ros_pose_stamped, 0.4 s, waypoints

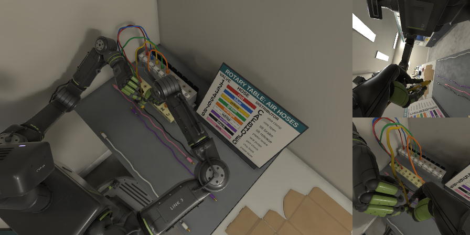R 456 32 254, -54 40 -74, 84 15 -52, 0, tips 15 36 124, 16 58 125, 7 45 63, -10 43 56, -22 42 51. L 467 53 284, 16 -76 -63, 75 51 -42, 14, tips 15 -27 124, 15 -67 125, 6 -43 74, -10 -40 66, -21 -39 59. Base. Camera 178 -307 1034, 35 23 -91, 57 -82 1
right_pose: {position: {x: 0.4560, y: 0.0318, z: 0.2535}, orientation: {x: -0.649, y: -0.671, z: 0.044, w: 0.356}}
right_gripper: {position: 0.0001}
right_thumb: {thumb_x: 0.0153, thumb_y: 0.0364, thumb_z: 0.1236}
right_index: {index_x: 0.0163, index_y: 0.0582, index_z: 0.1253}
right_middle: {middle_x: 0.0067, middle_y: 0.0449, middle_z: 0.0626}
right_ring: {ring_x: -0.0100, ring_y: 0.0430, ring_z: 0.0560}
right_little: {little_x: -0.0219, little_y: 0.0417, little_z: 0.0508}
left_pose: {position: {x: 0.4674, y: 0.0527, z: 0.2843}, orientation: {x: 0.345, y: 0.833, z: -0.356, w: 0.244}}
left_gripper: {position: 0.0136}
left_thumb: {thumb_x: 0.0151, thumb_y: -0.0266, thumb_z: 0.1240}
left_index: {index_x: 0.0153, index_y: -0.0669, index_z: 0.1252}
left_middle: {middle_x: 0.0064, middle_y: -0.0434, middle_z: 0.0740}
left_ring: {ring_x: -0.0098, ring_y: -0.0404, ring_z: 0.0659}
left_little: {little_x: -0.0215, little_y: -0.0391, little_z: 0.0586}
base: {forward: 0.0000, left: 0.0000, turn_left: 0.000}

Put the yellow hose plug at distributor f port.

right_pose: {position: {x: 0.4562, y: 0.0317, z: 0.2536}, orientation: {x: -0.649, y: -0.671, z: 0.044, w: 0.357}}
right_gripper: {position: 0.0003}
right_thumb: {thumb_x: 0.0215, thumb_y: 0.0716, thumb_z: 0.1055}
right_index: {index_x: 0.0232, index_y: 0.0227, index_z: 0.1045}
right_middle: {middle_x: 0.0066, middle_y: 0.0450, middle_z: 0.0634}
right_ring: {ring_x: -0.0102, ring_y: 0.0432, ring_z: 0.0558}
right_little: {little_x: -0.0212, little_y: 0.0409, little_z: 0.0515}
left_pose: {position: {x: 0.4640, y: 0.0585, z: 0.2862}, orientation: {x: 0.345, y: 0.834, z: -0.356, w: 0.244}}
left_gripper: {position: 0.0127}
left_thumb: {thumb_x: 0.0150, thumb_y: -0.0274, thumb_z: 0.1241}
left_index: {index_x: 0.0154, index_y: -0.0662, index_z: 0.1252}
left_middle: {middle_x: 0.0064, middle_y: -0.0436, middle_z: 0.0744}
left_ring: {ring_x: -0.0098, ring_y: -0.0406, ring_z: 0.0661}
left_little: {little_x: -0.0212, little_y: -0.0392, little_z: 0.0589}
base: {forward: 0.0000, left: 0.0001, turn_left: 0.000}
